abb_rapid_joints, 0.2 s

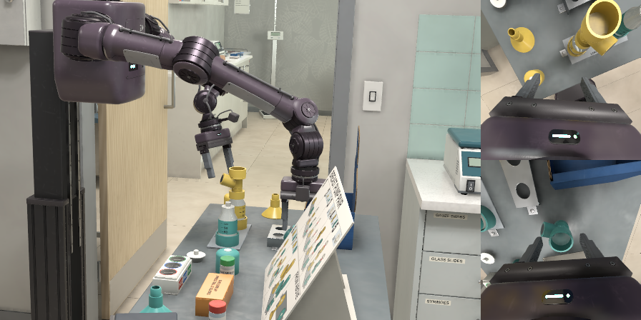R joints 85 10 -130 39 -57 27 -140, 636 -203 945, 0 1 -100, 100 -1 0, 75. L joints 53 40 -77 124 -81 -44 -45, 371 73 1003, 29 -15 -95, -46 -89 0, 82. Torso joints 890. Base. Camera 750 -1809 1471, -16 96 -22, 98 18 3
T_ROB_R: MoveAbsJ [84.9,9.8,-130.2,38.6,-56.9,27.2,-140.4], vmax, fine, tool0;
T_ROB_R: g_MoveTo 75.2;
T_ROB_L: MoveAbsJ [53.2,40.4,-76.9,123.7,-80.6,-44.0,-44.9], vmax, fine, tool0;
T_ROB_L: g_MoveTo 81.9;
Set_torso [889.9];
Set_base [0.0,0.0,0.0];

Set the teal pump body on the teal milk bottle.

T_ROB_R: g_MoveTo 42.1;
Set_base [0.1,-0.2,0.0];
